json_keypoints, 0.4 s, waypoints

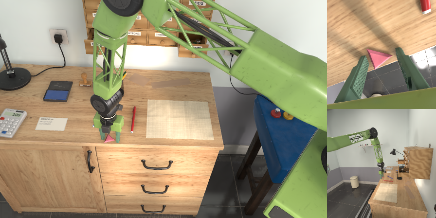R 821 180 784, 0 0 -100, -86 -51 0, 55. Camera 197 641 1764, 42 -55 -72, -75 -66 6
{"arm": {"points": [820.5, 179.5, 903.6, 853.0, 198.8, 783.7, 788.6, 160.3, 783.5]}}

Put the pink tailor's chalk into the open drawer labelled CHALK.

{"arm": {"points": [821.2, 180.0, 901.6, 843.7, 193.6, 781.5, 797.7, 166.1, 781.7]}}
